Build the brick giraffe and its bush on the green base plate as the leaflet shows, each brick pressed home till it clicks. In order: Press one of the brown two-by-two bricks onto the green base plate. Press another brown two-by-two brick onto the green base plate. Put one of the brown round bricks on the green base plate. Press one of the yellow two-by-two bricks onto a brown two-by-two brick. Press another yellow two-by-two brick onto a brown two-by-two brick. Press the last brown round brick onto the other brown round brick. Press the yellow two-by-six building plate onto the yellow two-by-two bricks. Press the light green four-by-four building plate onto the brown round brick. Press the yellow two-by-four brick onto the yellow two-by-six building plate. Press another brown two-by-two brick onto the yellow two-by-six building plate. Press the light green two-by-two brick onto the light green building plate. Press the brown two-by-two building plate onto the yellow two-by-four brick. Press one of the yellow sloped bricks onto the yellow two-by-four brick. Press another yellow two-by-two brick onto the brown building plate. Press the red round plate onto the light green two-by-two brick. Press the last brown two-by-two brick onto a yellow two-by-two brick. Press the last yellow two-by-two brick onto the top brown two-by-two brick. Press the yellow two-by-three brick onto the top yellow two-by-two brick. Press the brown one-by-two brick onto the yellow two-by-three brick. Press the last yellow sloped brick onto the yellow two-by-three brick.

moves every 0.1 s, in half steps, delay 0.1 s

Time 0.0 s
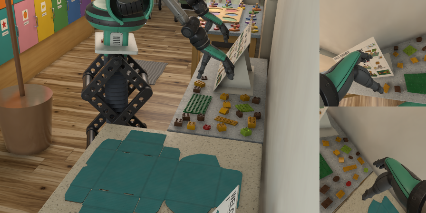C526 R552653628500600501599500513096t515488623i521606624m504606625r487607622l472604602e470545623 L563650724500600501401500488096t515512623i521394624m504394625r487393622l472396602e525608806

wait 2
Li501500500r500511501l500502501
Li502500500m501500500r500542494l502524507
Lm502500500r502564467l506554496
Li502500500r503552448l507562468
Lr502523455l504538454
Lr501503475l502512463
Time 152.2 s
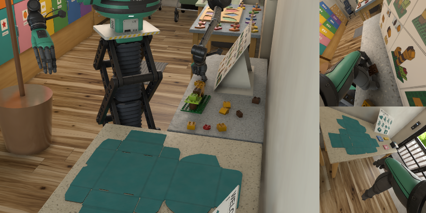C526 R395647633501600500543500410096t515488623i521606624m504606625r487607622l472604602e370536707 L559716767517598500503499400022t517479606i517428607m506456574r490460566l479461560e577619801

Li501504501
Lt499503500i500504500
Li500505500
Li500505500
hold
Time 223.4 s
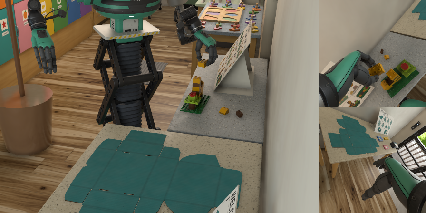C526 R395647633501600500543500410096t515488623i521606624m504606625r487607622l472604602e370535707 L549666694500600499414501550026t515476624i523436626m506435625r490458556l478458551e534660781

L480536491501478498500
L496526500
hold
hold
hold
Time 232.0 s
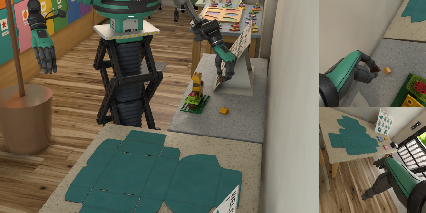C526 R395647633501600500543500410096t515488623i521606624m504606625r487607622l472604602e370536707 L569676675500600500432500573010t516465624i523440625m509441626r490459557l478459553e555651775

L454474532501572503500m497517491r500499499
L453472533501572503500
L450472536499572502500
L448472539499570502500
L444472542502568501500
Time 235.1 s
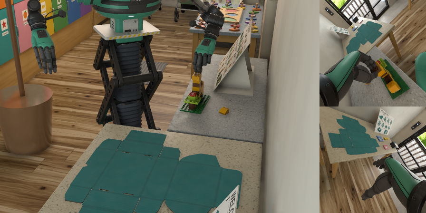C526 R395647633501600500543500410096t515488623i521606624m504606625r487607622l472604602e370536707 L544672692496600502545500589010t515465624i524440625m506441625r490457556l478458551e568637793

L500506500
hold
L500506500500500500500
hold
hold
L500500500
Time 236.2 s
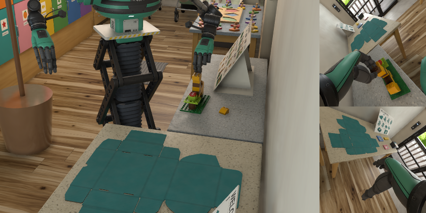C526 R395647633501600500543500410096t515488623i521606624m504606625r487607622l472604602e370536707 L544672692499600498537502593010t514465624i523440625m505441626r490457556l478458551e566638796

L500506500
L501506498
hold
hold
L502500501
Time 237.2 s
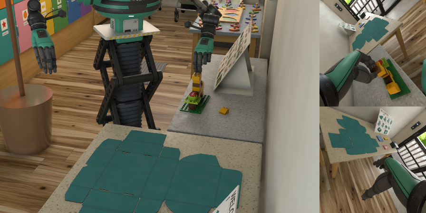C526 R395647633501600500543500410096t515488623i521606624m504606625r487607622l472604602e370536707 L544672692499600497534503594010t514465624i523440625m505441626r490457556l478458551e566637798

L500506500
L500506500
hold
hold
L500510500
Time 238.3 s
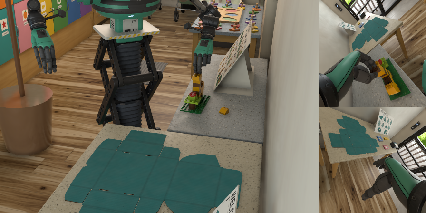C526 R395647634501600500543500410096t515488623i521606624m504606625r487607622l472604602e370536707 L544674692499600496534504594010t514465624i523441624m505441625r490457556l478458551e565638798

L502510501
L500508500
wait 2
L502504501t500484495i499506498m500508497
L502502501t500501500i500501500m500501500
L500500500i500499500m500499500
L500496500t500501500i500499500m500499500
L499480502t500501500i500498500m500498500
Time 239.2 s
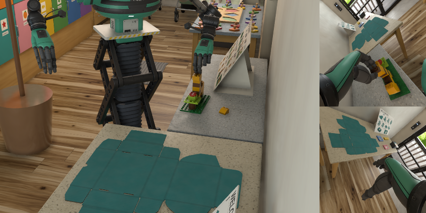C526 R395647633501600500543500410096t515488623i521606624m504606625r487607622l472604602e370536707 L544674692499600497534503594012t515467624i523440625m505440626r490457556l478458551e566638797

L504460498500498500500t500502500i500497500m500497500
L524444482500484500500t500509499i500491500m500491499r500500503l501502502
L547442462500470500500t500514500i500485501m501486500r500501504l501502503
L567462443502456501500t500514500i500486501m501486500r500502507l500502505e502516444
L580486432502444501500i500492500l500501504e494524434
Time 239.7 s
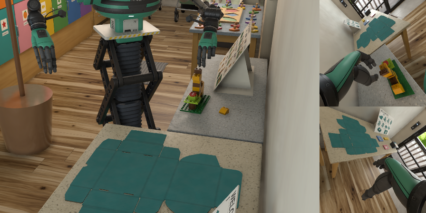C526 R395647633501600500543500410096t515488623i521606624m504606625r487607622l472604602e370535707 L549663688500600497523503597030t515475624i523430625m505431625r490458558l479460553e568637793

L582510432502436501500t500504500i500498500m501497500r500500504e486526435
L578532436503432499500r500500502l501500502e478528437
L561562449503430499500r500500502
L544586463501432498500l500500502
L525604480501436498500r500500502l500500502
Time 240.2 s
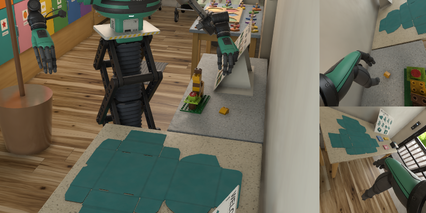C526 R395647633501600500543500410096t515488623i521606624m504606625r487607622l472604602e370535707 L568668671499600500466500594047t515484624i523422626m506423626r490459564l479461558e564644776

L512608491500444500500
L504604498500458500500
L500594500499472497500
L499576502499484497500
L498554503
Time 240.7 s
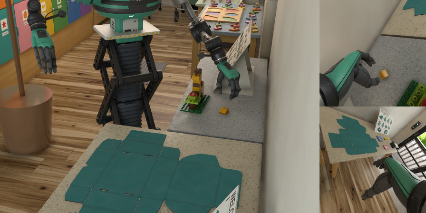C526 R395647633501600500543500410096t515488623i521606624m504606625r487607622l472604602e370536707 L572694668499600500429500571047t515484624i523423626m506423626r490459566l479461560e551653771

L499528502
hold
hold
hold
L502520501
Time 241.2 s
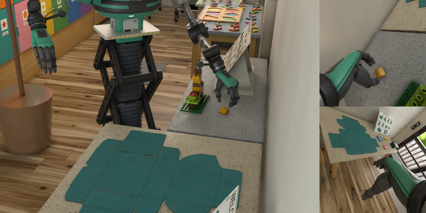C526 R395647633501600500543500410096t515488623i521606624m504606625r487607622l472604602e370536707 L572702669500600500427500569047t515484624i523423626m506423626r490459566l479461560e549654771

L502540501
L500544500
L501534498
L500522500
L500514500
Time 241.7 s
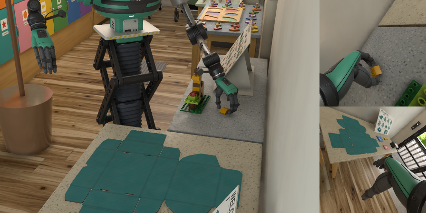C526 R395647633501600500543500410096t515488623i521606624m504606625r487607622l472604602e370536707 L572710669500600500428500569047t515484624i523423626m506423626r490459566l479461560e547655771

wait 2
Lm500499500
hold
Lt501497500i500503500m500503500
Lt501495500i500506500m500505500
hold
Lt500495500i500506500m500505500
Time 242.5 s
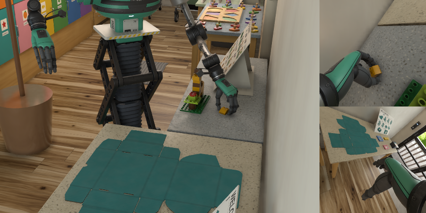C526 R395647633501600500543500410096t515488623i521606624m504606625r487607622l472604602e370536707 L572711669500600500428500569041t515482624i523427626m506426625r490459566l479461560e547655771

Lt500496500i500506500m500505500
Lt500496500i500506500m500505500
Lt500495500i500506500m500505500
Lt500495500i500506500m500505500
Lt500499500i500502500m500505500
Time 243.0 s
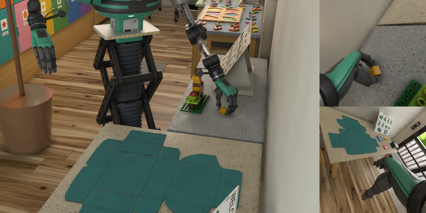C526 R395647633501600500543500410096t515488623i521606624m504606625r487607622l472604602e370536707 L572711669500600500428500569030t515479625i524434626m506433625r490459566l479461560e547655771

Lt500493499i500505499m500502499
Lt501481496i499510497m499507497r500500498l500500498
Lt503469491i498515495m499511495r500500497
Lt503466488i497516494m499514494l501500497
Lt504466488i497518494m500515494r500500497l501499497
Lr500500497
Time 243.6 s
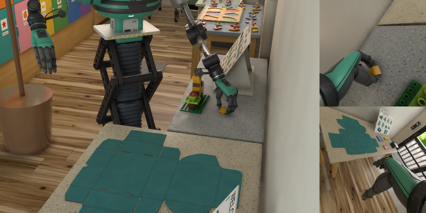C526 R395647633501600500543500410096t515488623i521606624m504606625r487607622l472604602e370536707 L572711669500600500428500569026t515476625i524436626m506435625r490459564l479461557e547655771

Li498519493l500500498
Lm499516493r499500497l500500498
L500498500
L497476501r500500497l500499498
L493450501500496500500
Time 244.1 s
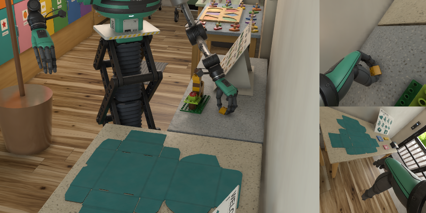C526 R395647633501600500543500410096t515488623i521606624m504606625r487607622l472604602e370536707 L572711669500600500428500569026t515476625i525437626m508435625r490459560l479460554e547655771

L476424498500490500500e505498496
L461410496500484500500r500499498l500499498
L449404496500480500500
L442406497499476502500
L440406500499474502500t505467488r499499499
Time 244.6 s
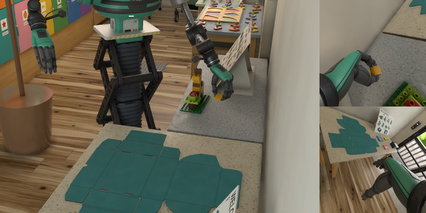C526 R395647633501600500543500410096t515488623i521606624m504606625r487607622l472604602e370536707 L565692668500600499421501561026t515476625i525437626m508435625r490459557l478459551e546655769

L440408508502472501500
L439416527502472501500
L439428546500474500500
L449450565500478500500
L460472571500484500500e489510528
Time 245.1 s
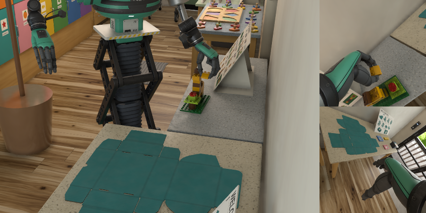C526 R395647633501600500543500410096t515488623i521606624m504606625r487607622l472604602e370536707 L550671672500600498409501542026t515476625i525437626m508435625r490458556l478459551e538657761

L471490559502488501500
L481500542502492501500
L490502522e485506514
hold
hold
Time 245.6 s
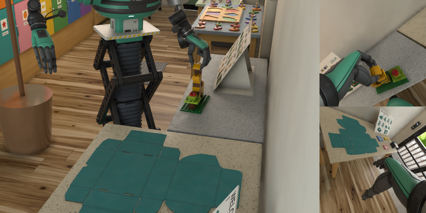C526 R395647633501600500543500410096t515488623i521606624m504606625r487607622l472604602e370536707 L542666687500600497405501530026t515476625i525437626m508435625r490458556l478459551e535660768

Lt506467488r500499500
hold
L502506501503496499500e480504498
L502514501504492500500e463508497
L499522502504494500500e470506504
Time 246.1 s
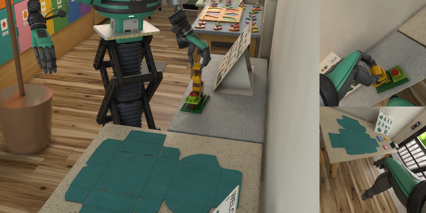C526 R395647633501600500543500410096t515488623i521606624m504606625r487607622l472604602e370536707 L542666687500600498404501529026t517477625i525437626m508436625r490457556l478459551e533660768

L499526502
L501524503
L501520503
L502514501
L500512500
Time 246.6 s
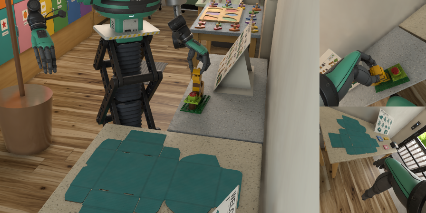C526 R395647633501600500543500410096t515488623i521606624m504606625r487607622l472604602e370536707 L542672687500600500404500527026t517477625i525437626m508436625r490457556l478459551e529661770

L500514500
L500520500t503466488m498514494
L500524500
L499526502t502466488i496518494m498514494
hold
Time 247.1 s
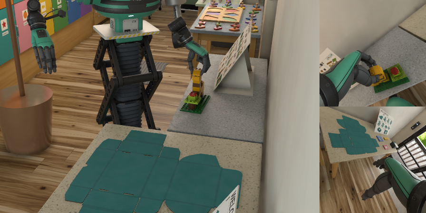C526 R395647634501600500543500410096t515488623i521606624m504606625r487607622l472604602e370536707 L542674687501600499404501527025t517477625i525437626m507436625r490457556l478459551e528661771

hold
L501520503
L501516503
L501516503
hold
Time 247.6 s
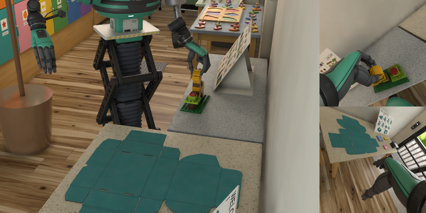C526 R395647633501600500543500410096t515488623i521606624m504606625r487607622l472604602e370536707 L542673687500600499404501527025t516476625i524436626m506436625r490457556l478459551e528661771

hold
L501506503
L501496503
L501496503500504500500
L498498503498510499500
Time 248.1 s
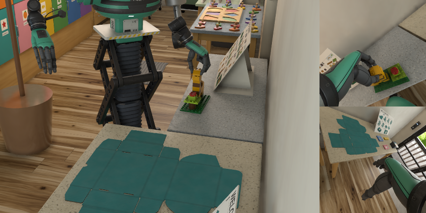C526 R395647633501600500543500410096t515488623i521606624m504606625r487607622l472604602e370536707 L542673687500600500404500527026t516476625i524436626m506436625r490457556l478459551e528661770

L498502503
L499504502
L500506500
L500506500
L500506500
hold
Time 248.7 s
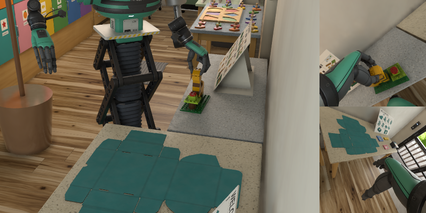C526 R395647633501600500543500410096t515488623i521606624m504606625r487607622l472604602e370535707 L542673687501600499405501531026t516476625i524436626m506436625r490457556l478459551e529661773

hold
L500514500
L500520500
L502524501
L502522501
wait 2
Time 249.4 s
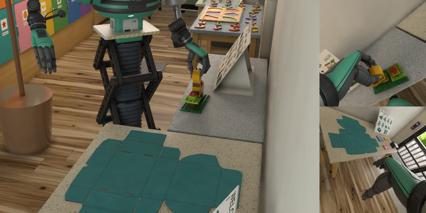C526 R395647634501600500543500410096t515488623i521606624m504606625r487607622l472604602e370536707 L542675687501600498405501531025t515476625i524436626m506436625r490457556l478459551e529661773

L500516500
L500512500
L502512501
hold
hold
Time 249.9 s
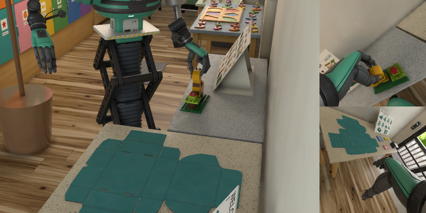C526 R395647633501600500543500410096t515488623i521606624m504606625r487607622l472604602e370536707 L542674687500600498405501531025t516477625i524436626m506436625r490457556l478459551e529661773

L500506500t501482495i499509497m500508497
L500502500t500501500i500501500m500501500
L500500500i500499500m500499500
L500496500t500501500i500498500m500498500
L499478502t500501500i500498500m500498500
L506458501t500502500i500497500m500497500
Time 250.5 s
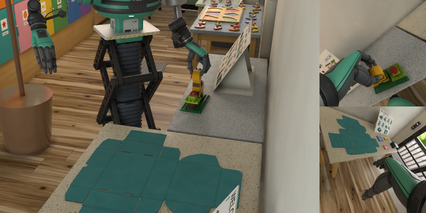C526 R395647633501600500543500410096t515488623i521606624m504606625r487607622l472604602e370536707 L542674687500600499405501531030t515479625i524434626m506434625r490457556l478459551e529661773

L535440499t500506499i499490499m500492500r500501502l500500502e527492472
L565434502t500509499i499486499m500487500r500502506l500501503
L585442521t500512500i500483499m500483500r500501505l501502506
L586454542t500510500i500487500m500486500r500501503
L567466563t500506500m500492500r500500502l500500503
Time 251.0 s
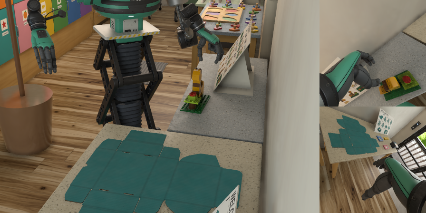C526 R395647633501600500543500410096t515488623i521606624m504606625r487607622l472604602e370536707 L556659690500600499405500531057t515490624i524418625m506418625r490459561l478460555e535659768

L543474577501502498500r500500502l500500502
L525482569r500500502l500500502e498502552
L515488550r500500502
L507494525r500500502
Ll501500501
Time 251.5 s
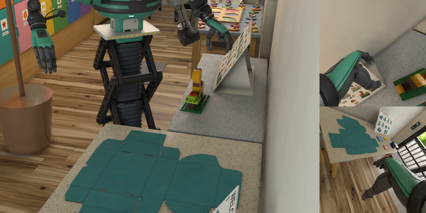C526 R395647633501600500543500410096t515488623i521606624m504606625r487607622l472604602e370536707 L566653706500600499405501532066t515494624i524413626m506413625r490459564l478461559e538659779

L500500500
Lr500501501
hold
hold
hold
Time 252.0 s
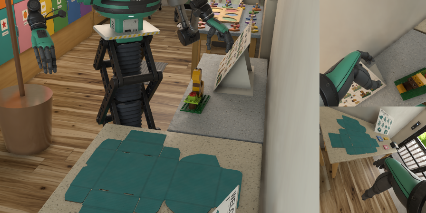C526 R395647633501600500543500410096t515488623i521606624m504606625r487607622l472604602e370536707 L566653706501600499405501532066t515494624i524413626m506413625r490460566l479461559e538659780

hold
hold
hold
hold
hold
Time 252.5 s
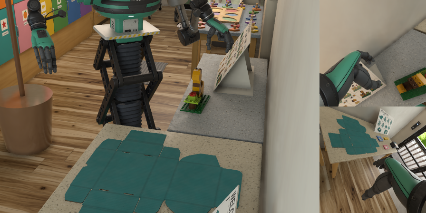C526 R395647633501600500543500410096t515488623i521606624m504606625r487607622l472604602e370536707 L566653706501600500405501531066t515494624i524413626m506413625r490460566l479461559e538659780

done
